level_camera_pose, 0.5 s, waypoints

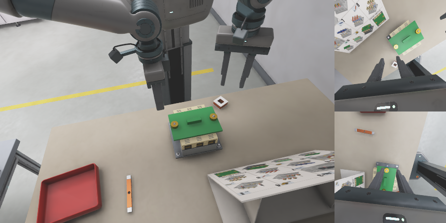R -68 435 401, -1 100 0, -18 0 98, 44. L 168 401 429, 0 100 0, -95 0 30, 45. Base. Camera 676, -7 78 63, 100 9 0
R483609350499600500482500598044 L542600357500600500405500530045 B500500500

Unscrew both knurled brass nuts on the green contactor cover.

R492630350500600500549500587044 L532630356500600500421501561045
